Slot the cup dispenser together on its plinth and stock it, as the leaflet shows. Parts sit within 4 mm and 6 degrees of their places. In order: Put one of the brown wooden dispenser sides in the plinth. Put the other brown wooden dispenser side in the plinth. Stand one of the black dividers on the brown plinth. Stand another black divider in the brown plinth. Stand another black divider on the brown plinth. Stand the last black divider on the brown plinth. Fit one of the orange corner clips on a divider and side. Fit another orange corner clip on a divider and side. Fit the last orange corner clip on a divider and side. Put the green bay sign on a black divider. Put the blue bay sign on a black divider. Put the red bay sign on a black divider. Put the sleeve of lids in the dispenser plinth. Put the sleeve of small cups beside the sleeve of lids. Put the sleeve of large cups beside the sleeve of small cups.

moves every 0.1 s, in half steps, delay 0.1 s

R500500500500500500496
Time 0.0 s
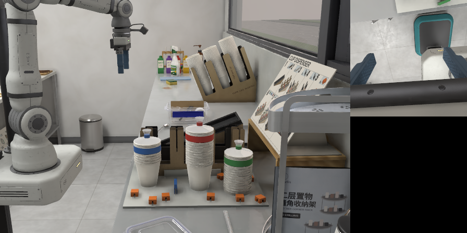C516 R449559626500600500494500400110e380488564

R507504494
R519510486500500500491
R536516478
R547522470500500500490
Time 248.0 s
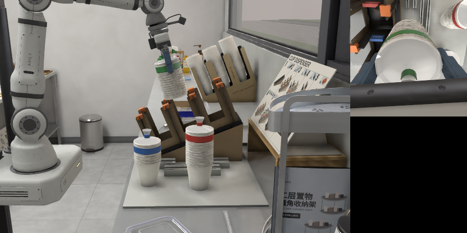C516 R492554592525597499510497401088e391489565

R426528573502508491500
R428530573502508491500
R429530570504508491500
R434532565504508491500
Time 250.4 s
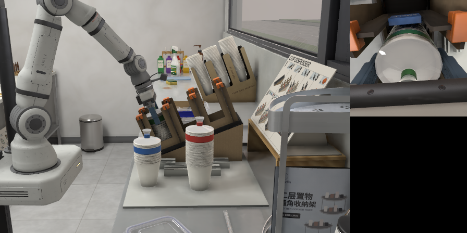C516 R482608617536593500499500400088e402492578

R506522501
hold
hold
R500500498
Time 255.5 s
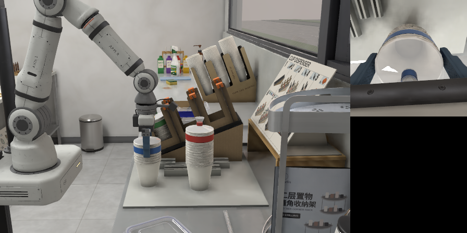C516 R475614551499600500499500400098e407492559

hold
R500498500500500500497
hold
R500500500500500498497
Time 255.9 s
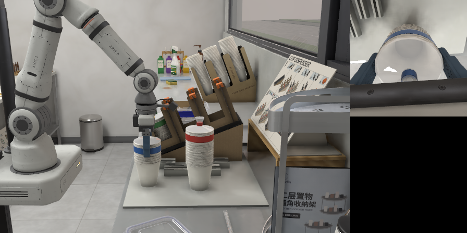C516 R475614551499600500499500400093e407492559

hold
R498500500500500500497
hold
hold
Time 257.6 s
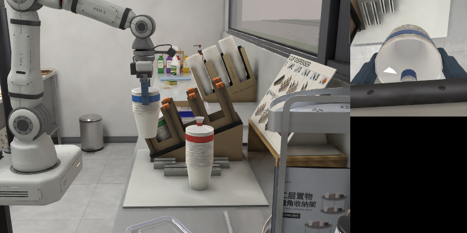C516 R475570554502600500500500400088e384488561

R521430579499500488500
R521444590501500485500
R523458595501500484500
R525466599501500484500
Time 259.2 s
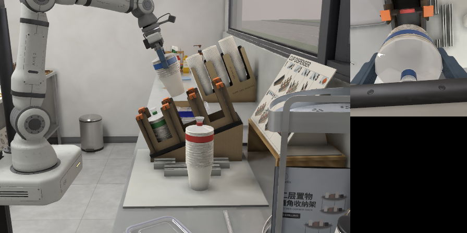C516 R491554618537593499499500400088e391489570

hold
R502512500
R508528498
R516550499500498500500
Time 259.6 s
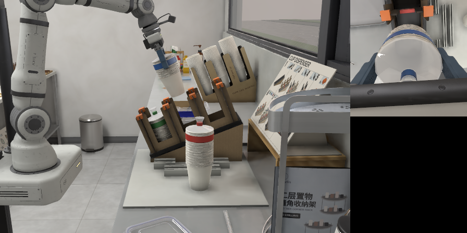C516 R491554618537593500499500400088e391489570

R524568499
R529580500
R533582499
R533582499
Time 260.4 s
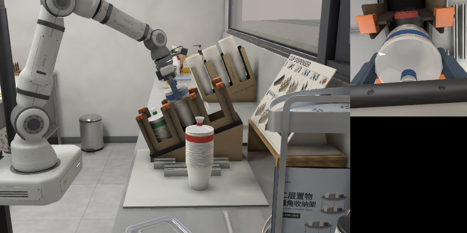C516 R503585617536593500500500400088e406493577

R512538499
R506526499
R504522499
R502514500
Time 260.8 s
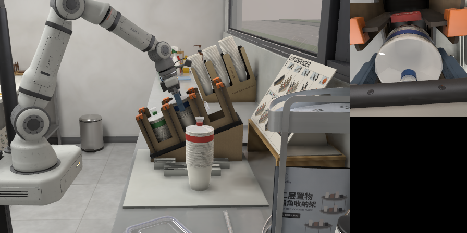C516 R506595617537593500500500400088e412496580

R500504500
hold
hold
R500500500500500500516
hold
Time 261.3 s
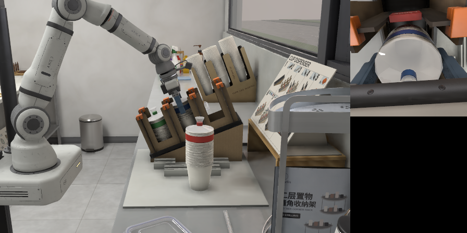C516 R506597617537593500500500400088e413496580

hold
hold
hold
hold
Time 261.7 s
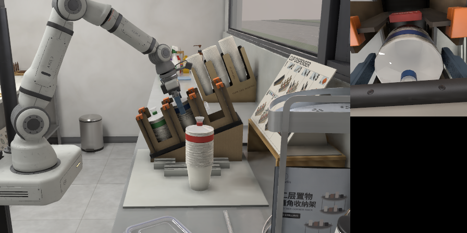C516 R506597617537593500500500400104e413496580

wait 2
R496486501
R490470500
R477444499
R468422495
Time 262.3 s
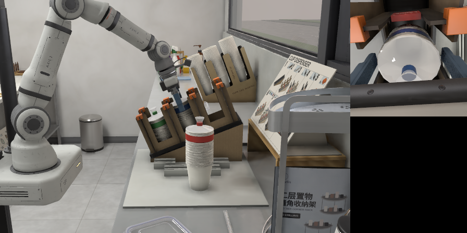C516 R505593617537593500500500400104e411495579

R471410478501500504500
R482412453500500508503
R502434426501500512500
R517458406499500515504
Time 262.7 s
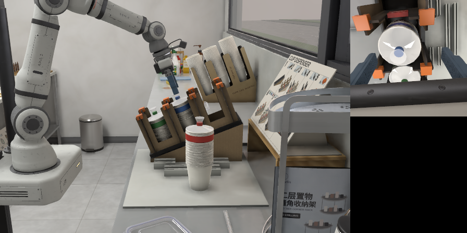C516 R500574611534594500500500400107e401491573

R527474396499500516500
R530482393499500516500
R530494391499500516500
R530504391499502515500
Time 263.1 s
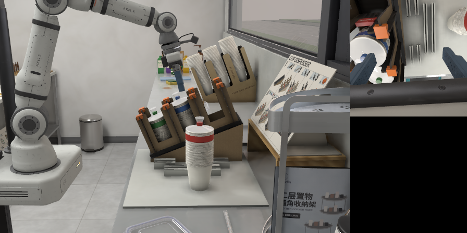C516 R505569589522597501500501400108e403491568

R530516393499502515500
R529526396499500515500
R529536398497500515500
R528540402499500515500
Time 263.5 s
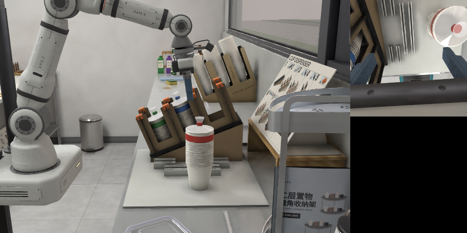C516 R511573566511599501500501400108e412494564

R525540407499500515500
R523536415499500513500
R516528439498500509500
R509518463499500504500
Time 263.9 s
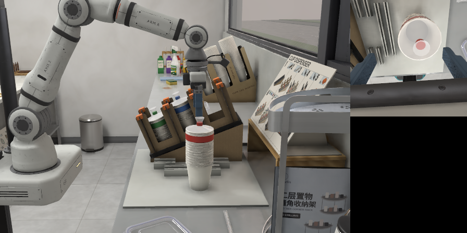C516 R517581547501600500500500400108e425500557

R504506483
R501502494
hold
hold
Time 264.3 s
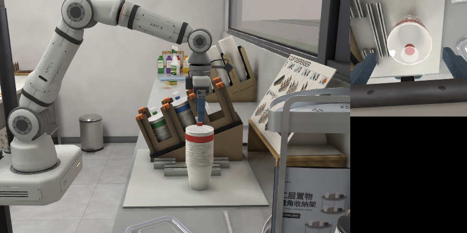C516 R517583544500600500500500400108e428502555

hold
hold
R500510500
R500522500
R500542498
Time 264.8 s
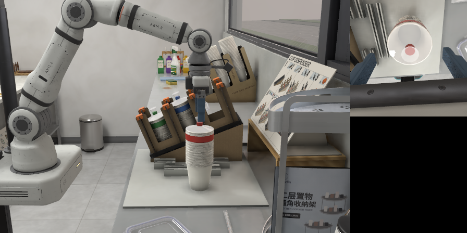C516 R517584544500600500500500400108e428502555

R500558498500500500497
R500566498500500500496
R500564498
R500550498
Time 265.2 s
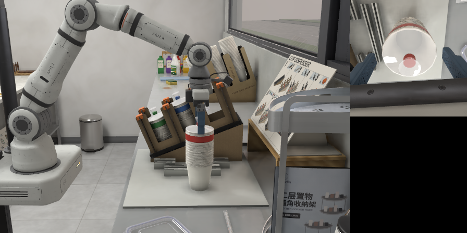C516 R517595543500600500500500400104e431504555

R500532498
R500514500
R500504500
R500500500500500500497
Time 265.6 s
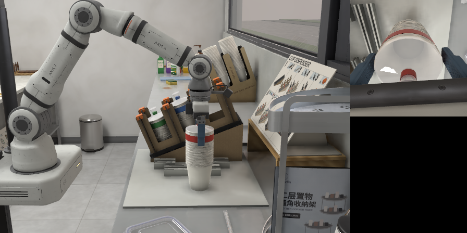C516 R517603543500600500500500400104e433505555

R500498500500500500496
R500498500
R500498500500500500497
hold
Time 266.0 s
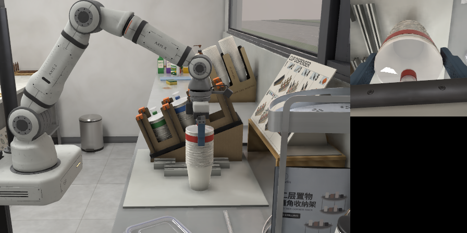C516 R517603543500600500500500400100e433505555

R500500500500500500497
hold
R498500500500500500497
hold
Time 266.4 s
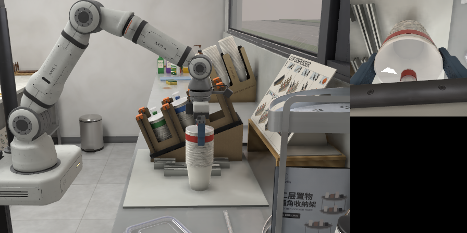C516 R517603543500600500500500400094e433505555

R500498500500500500497
hold
R500500500500500500497
hold
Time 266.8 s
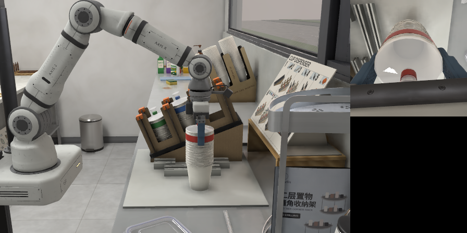C516 R517603543500600500500500400089e433505555

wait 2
R500488500
R500472500
R500446502499500496500
R499424506501500494500
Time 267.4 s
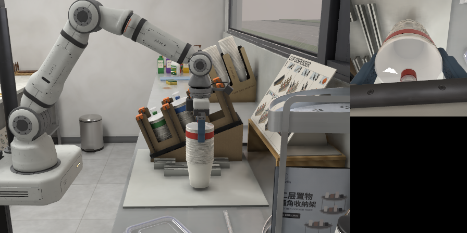C516 R518599543500600500500500400089e433505555

R497406515500500492500
R497400523500500490500
R495402534500500490500
R493404542500500490500
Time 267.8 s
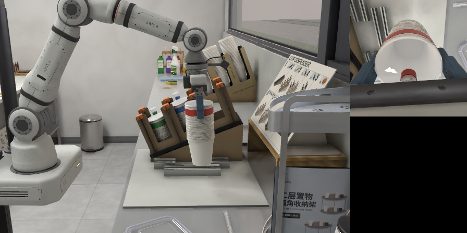C516 R517580547507600500500500400089e424500557

R493410553500500492500
R493414561500500492500
R490420566500500492500
R488420568500500492500
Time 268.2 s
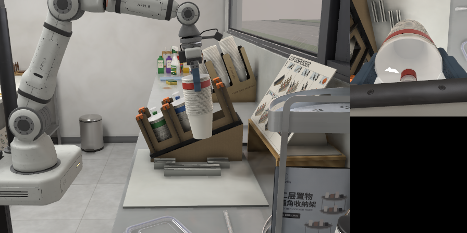C516 R516561558513599500499500400089e416496560

R488424570500500492500
R491426572500500492500
R490430576500500490500
R487432581502500489500
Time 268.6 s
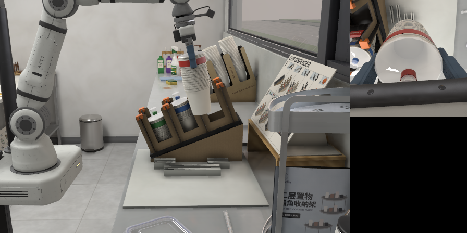C516 R514545574519598499499500400089e411494564

R485438585502500489500
R488444586500500490500
R486450589500500490500
R485454593502500489500
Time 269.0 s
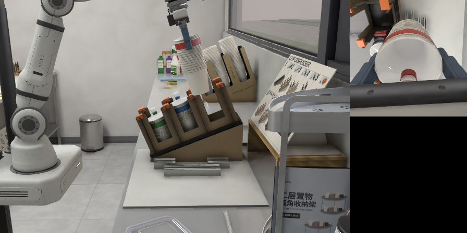C516 R511533592527596499499499400089e407493569

R488460595502500489500
R491470592502500489500
R504502577500500490500
R515532558500500492500
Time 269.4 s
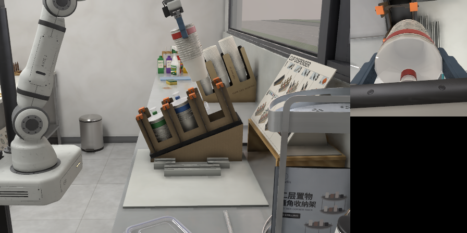C516 R509525612534594500499500400089e407493574

R517540531
R512530510
R504512499
hold
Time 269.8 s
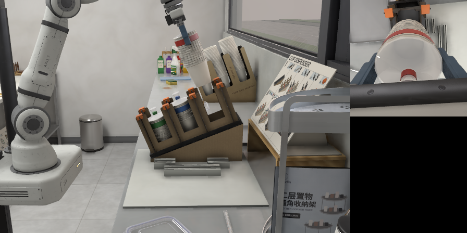C516 R512533617536593500499500400089e408494577

hold
R500500500
hold
R502510500
R508526498
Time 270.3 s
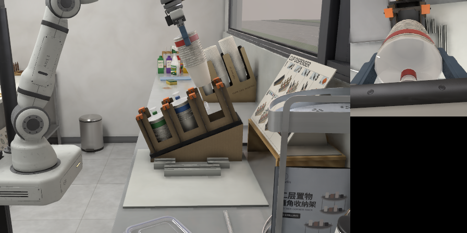C516 R512533617536593500499500400089e409494577

R516548499
R524566499
R531578500
R533582501
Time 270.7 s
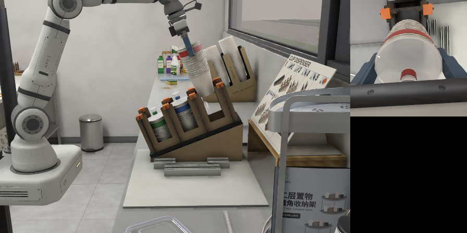C516 R516545617536593500499500400089e410495577

R533582501
R531582500
R531578500500500498500
R527570500
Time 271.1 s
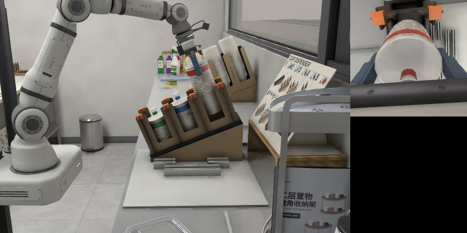C516 R523563617536593500499500400089e416498579

R520554500
R512538499
R506526499
R504520501
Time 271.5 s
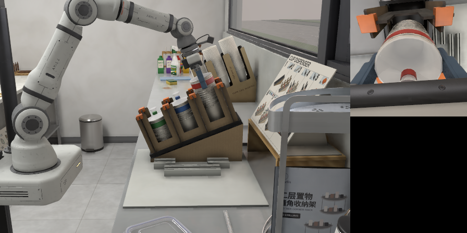C516 R527574617537593500499500400089e421500581

R504510501
hold
R500500500
hold
R500502500500500500515
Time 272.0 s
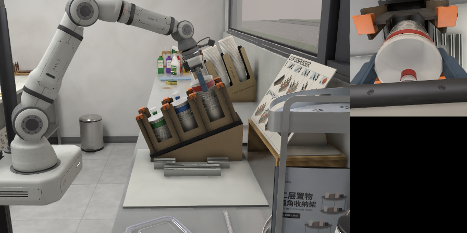C516 R528576617537593500499500400089e423501581

hold
hold
hold
hold
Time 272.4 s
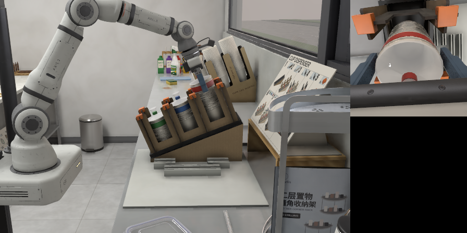C516 R528576617537593500499500400104e423501581

hold
hold
R496488499
R490474500
R480450500
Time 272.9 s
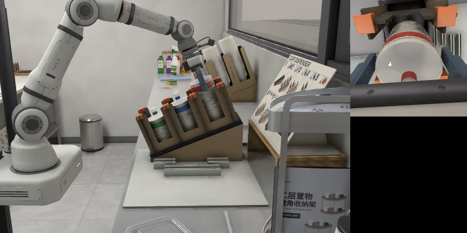C516 R527574617537593500499500400104e422501581

R469434497500500502506
R452436476500500508500
R439452452499500513500
R430472431499500515500
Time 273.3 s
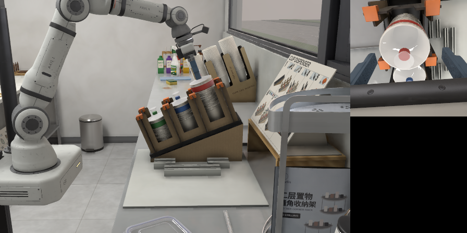C516 R519562614534594500499500400109e416497579

R428488423501500516500
R427494419501500516500
R429494419499500515500
R427494419499500515500
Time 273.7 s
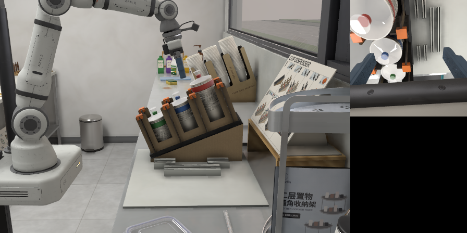C516 R504559598524597500499501400110e404492571

R427494419499500515500
R427494419499500516500
R427494419499500516500
R427494419499500515500
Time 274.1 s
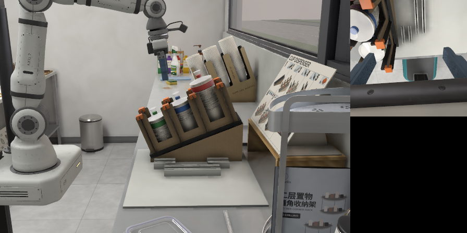C516 R489558581514599501500501400110e392489565

R430494421499500515500
R435494428499502515500
R446494438499502513500
R459496454498500509500
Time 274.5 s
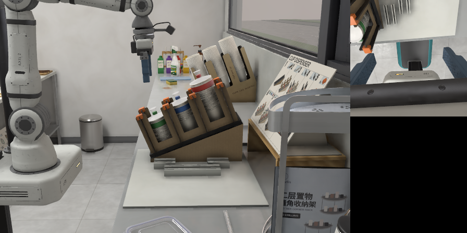C516 R475557566504600501499501400110e381488562

R471498467497500507500
R486500483499500504500
hold
hold
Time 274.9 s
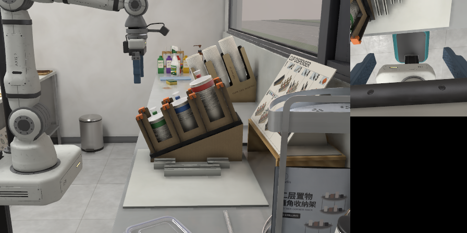C516 R469556560500600500499500400110e377488562

hold
hold
hold
hold
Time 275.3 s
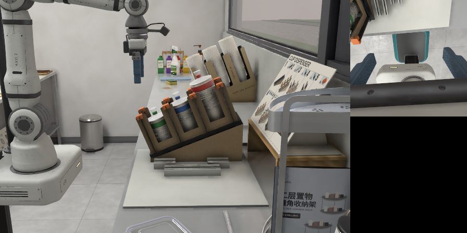C516 R470556560500600500499500400110e377488562

hold
hold
hold
hold
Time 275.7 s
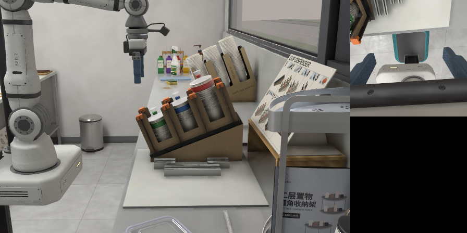C516 R470556560500600500499500400110e377488562

done
